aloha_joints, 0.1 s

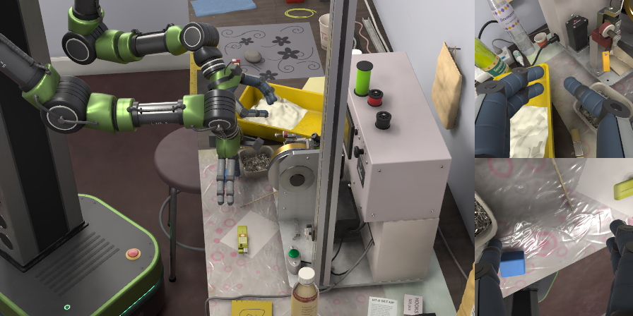R joints -38 33 62 24 -87 96, 552 151 35, 21 -19 -96, 48 -84 27, 126, tips 0 -75 146, 12 74 146, -12 74 147. L joints 19 -17 128 34 -69 50, 518 327 156, 80 38 -47, 21 -90 -37, 24, tips 0 21 146, 12 -20 147, -12 -20 146. Torso joints 582. Camera 1482 -895 1362, -49 56 -66, 76 65 -1
[0.333, -0.305, 2.232, 0.590, -1.197, 0.879, 0.19, 0.000, 0.021, 0.146, 0.012, -0.020, 0.147, -0.012, -0.020, 0.146, -0.660, 0.569, 1.087, 0.410, -1.520, 1.674, 1.00, 0.000, -0.075, 0.146, 0.012, 0.074, 0.146, -0.012, 0.074, 0.147, 0.582]

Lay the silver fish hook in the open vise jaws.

[0.333, -0.305, 2.232, 0.590, -1.197, 0.879, 0.19, 0.000, 0.022, 0.146, 0.012, -0.020, 0.147, -0.012, -0.020, 0.146, -0.658, 0.567, 1.088, 0.409, -1.513, 1.689, 1.00, 0.000, -0.075, 0.145, 0.012, 0.074, 0.147, -0.012, 0.074, 0.147, 0.582]
